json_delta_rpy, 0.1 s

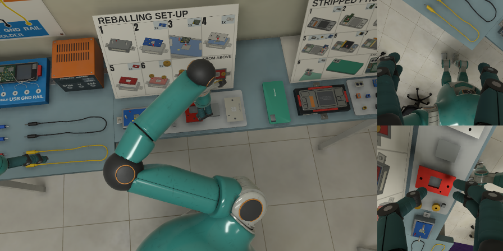R 415 -313 84, 1 0 -100, -99 15 -1, 43, tips 0 -31 145, 12 30 146, -12 30 147. L 468 194 274, 0 0 -100, 0 -100 0, 126, tips 0 75 145, 12 -74 147, -12 -74 147. Base. Camera 162 -96 987, 23 -16 -96, -58 -81 0

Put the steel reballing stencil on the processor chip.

{"right": {"position": {"x": -8.3, "y": -13.9, "z": -0.4}, "rotation": {"roll": -0.3, "pitch": -0.1, "yaw": 9.7}, "grip": 0.35}}
